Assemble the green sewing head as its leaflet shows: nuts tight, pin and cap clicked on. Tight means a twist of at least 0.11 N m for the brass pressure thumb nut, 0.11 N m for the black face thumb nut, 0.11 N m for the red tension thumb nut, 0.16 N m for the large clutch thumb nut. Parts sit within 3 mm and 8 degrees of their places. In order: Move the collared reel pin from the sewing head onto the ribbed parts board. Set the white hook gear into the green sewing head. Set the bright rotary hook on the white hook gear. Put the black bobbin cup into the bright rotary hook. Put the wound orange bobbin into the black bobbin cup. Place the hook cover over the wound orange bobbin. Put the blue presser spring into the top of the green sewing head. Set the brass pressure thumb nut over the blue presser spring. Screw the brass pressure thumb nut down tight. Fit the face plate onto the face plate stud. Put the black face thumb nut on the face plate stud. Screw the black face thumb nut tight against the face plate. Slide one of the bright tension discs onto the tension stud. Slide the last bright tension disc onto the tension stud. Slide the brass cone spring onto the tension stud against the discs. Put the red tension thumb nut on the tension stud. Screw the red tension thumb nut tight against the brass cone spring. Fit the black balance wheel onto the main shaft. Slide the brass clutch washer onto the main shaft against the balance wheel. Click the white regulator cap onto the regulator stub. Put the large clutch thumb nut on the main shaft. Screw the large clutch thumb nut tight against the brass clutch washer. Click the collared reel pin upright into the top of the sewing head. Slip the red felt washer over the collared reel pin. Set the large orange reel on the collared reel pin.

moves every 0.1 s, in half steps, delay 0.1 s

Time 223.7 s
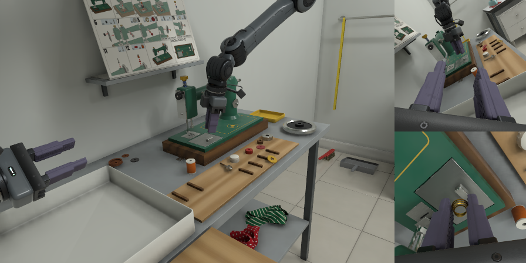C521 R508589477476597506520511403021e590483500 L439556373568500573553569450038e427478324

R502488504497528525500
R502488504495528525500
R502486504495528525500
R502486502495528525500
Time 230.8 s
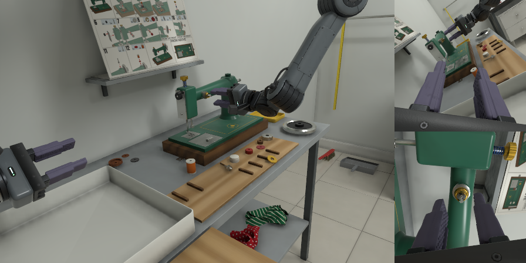C521 R514563490427505568478404483035e599492449 L439556373568500573553569450038e427478324

R529510473484498470500
R529508473486498467500
R529510473484496468500
R529510475484494468500
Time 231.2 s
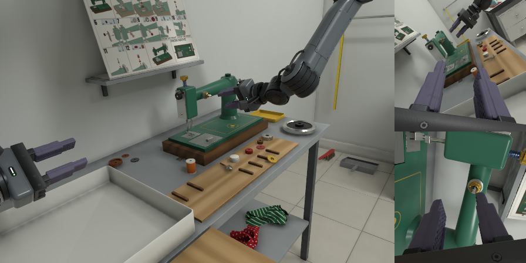C521 R522565483431532565454412494040e613482455 L439556373568500573553569450038e427478324

R530510477484494468500
R527510475484494468500
R527514475484494468500
R526516477482494468500
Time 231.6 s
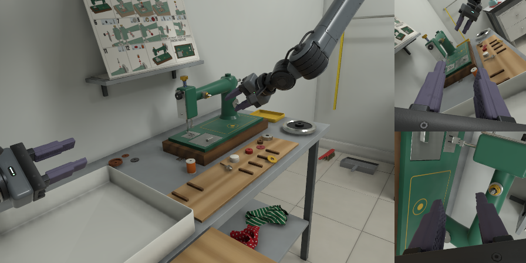C521 R529567477439556557433426501040e619476460 L439556373568500573553569450038e427478324

R522518481482494470500e509484529
R520522484482492470500
R518526484482490470500
R519528486482490470500
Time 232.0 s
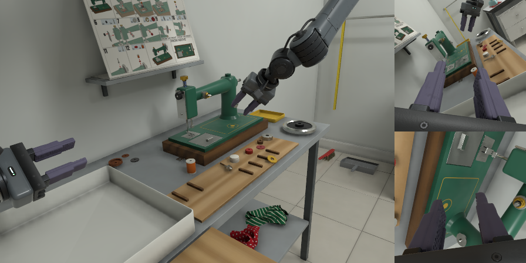C521 R534572473452576545417444506040e621473466 L439556373568500573553569450038e427478324

R517532488480492470500
R513534490480490470500
R509536493479490472500
R509538493479490472500
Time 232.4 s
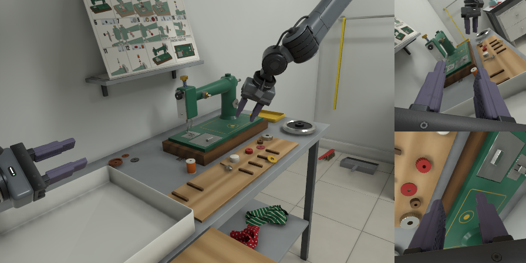C521 R537579470469590530406466505040e619474472 L439556373568500573553569450038e427478324

R507540493479488472500
R507540493477488472500
R507536495477490472500
R507530495477488472500
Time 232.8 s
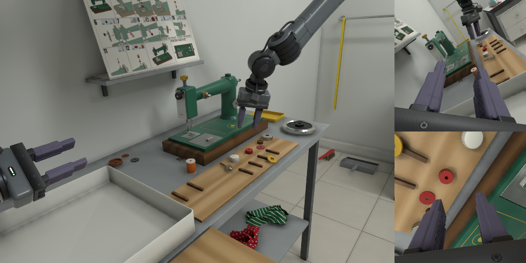C521 R539588469487598512401487501040e614478475 L439556373568500573553569450038e427478324

R507534495479490478500
R506550495489496489500
R502548496496498496500e475524495
R500524498e486512504
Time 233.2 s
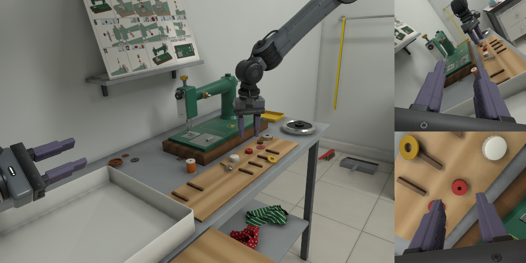C521 R540597468500600501400500497040e608484472 L439556373568500573553569450038e427478324

hold
hold
hold
R498518500
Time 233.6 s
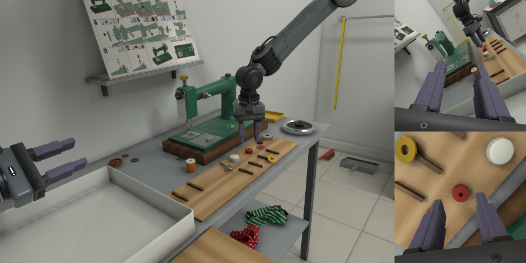C521 R540599468500600500400500496040e608484473 L439556373568500573553569450038e427478324

R498534500
R498534498498500500500
R502530498
R500526500
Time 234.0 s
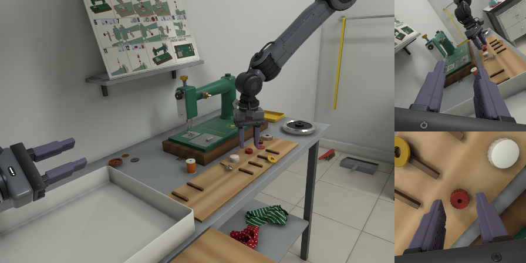C521 R540605468500600500400500496040e604488471 L439556373568500573553569450038e427478324

R500522500
R500514500
hold
hold
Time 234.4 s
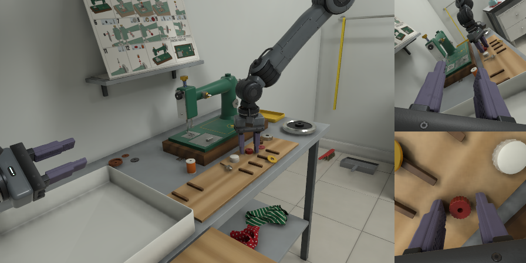C521 R540609468500600500400500496040e602489470 L439556373568500573553569450038e427478324

R500500500500500500494
hold
hold
hold
R500498502500500500494
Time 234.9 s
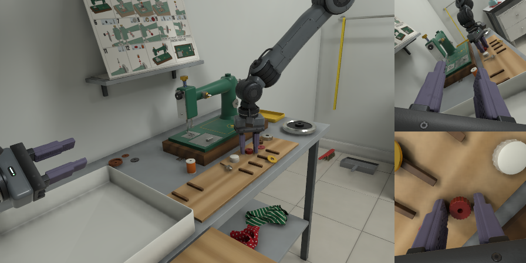C521 R540609468500600499400500496034e602489470 L439556373568500573553569450038e427478324

hold
R500500500500502500494
hold
R500500498500500500494
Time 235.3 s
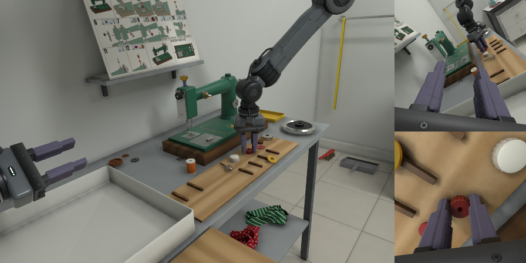C521 R540609468500600500400500497025e602489470 L439556373568500573553569450038e427478324

hold
R500496500
R500476502
R500452502500500502500
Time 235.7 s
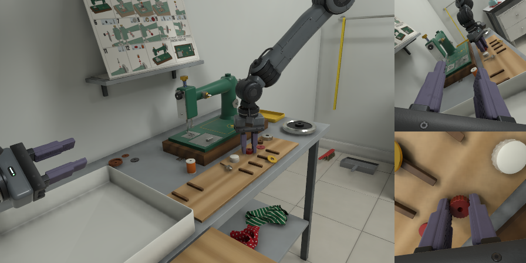C521 R540609468500600500400500496025e603489470 L439556373568500573553569450038e427478324

R496448502503498508500e532470518
R491454505506496515500
R485466508507496525500
R485476506508494533500
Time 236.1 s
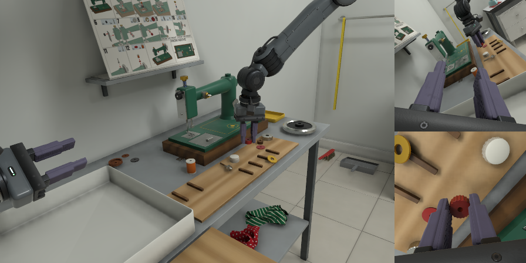C521 R539598469494600502400494495025e609483474 L439556373568500573553569450038e427478324

R485478508510492535500
R485476508512494533500
R483476508512494533500
R485476508512494535500
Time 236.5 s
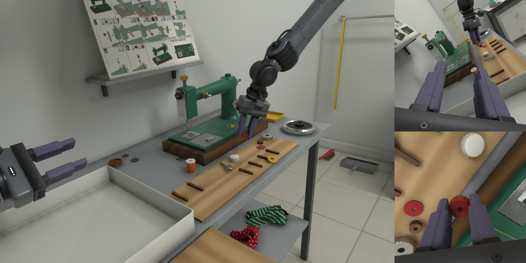C521 R535592471466594509406467488025e616475476 L439556373568500573553569450038e427478324

R485474510514494535500
R485474510514494533500
R483474508512496533500
R483474508514496533500
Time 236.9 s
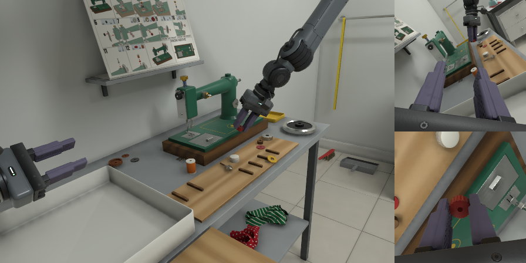C521 R531586473443581515418446480025e619473475 L439556373568500573553569450038e427478324

R487474506514496533500e501502492
R487474506514496533500
R485472512520502530500
R485472512521508526500
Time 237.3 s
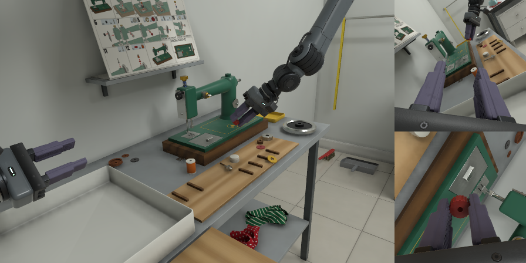C521 R528580475424562521435430471025e619474471 L439556373568500573553569450038e427478324

R487474512523512522500
R490474515526516519500
R490474515526516519500
R489474513524516519500
